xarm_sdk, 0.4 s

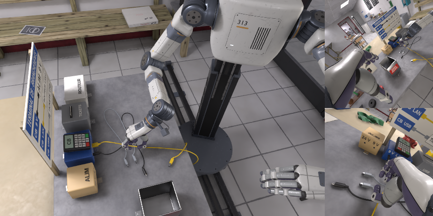R 480 -376 878, 26 -5 -96, 41 -90 16, 11, tips 18 29 106, 18 66 108, 6 43 74, -10 40 67, -21 39 59. L 652 93 1179, -11 -33 -94, -2 94 -33, 96, tips 15 12 123, 21 -106 124, 4 -106 125, -13 -107 122, -28 -104 102. Base. Camera 956 -214 1774, -63 -7 -77, -18 98 6
right.set_servo_cartesian([480.4, -375.6, 877.6, 170.6, -12.3, 26.6])
right.set_gripper_position(98)
right.move_thumb(17.8, 28.6, 106.4)
right.move_index(17.6, 65.8, 107.5)
right.move_middle(6.1, 43.3, 74.4)
right.move_ring(-9.9, 39.9, 66.5)
right.move_little(-21.1, 39.0, 59.4)
left.set_servo_cartesian([651.7, 92.8, 1178.9, -160.7, -6.7, 179.1])
left.set_gripper_position(850)
left.move_thumb(15.1, 12.0, 123.1)
left.move_index(21.1, -105.7, 124.2)
left.move_middle(4.0, -106.2, 125.3)
left.move_ring(-12.5, -106.9, 121.6)
left.move_little(-28.1, -104.4, 102.2)
base.move(0.0, 0.0, 0.0)

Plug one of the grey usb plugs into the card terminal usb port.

right.set_servo_cartesian([483.6, -354.7, 850.2, 160.9, -4.7, 39.1])
right.move_thumb(17.7, 28.8, 106.2)
right.move_index(17.5, 65.4, 107.3)
right.move_middle(6.1, 43.4, 74.2)
right.move_ring(-9.9, 40.3, 65.9)
right.move_little(-21.2, 39.5, 59.1)
left.set_servo_cartesian([651.6, 92.6, 1179.1, -160.7, -6.7, 179.1])
base.move(0.1, 0.0, 0.0)
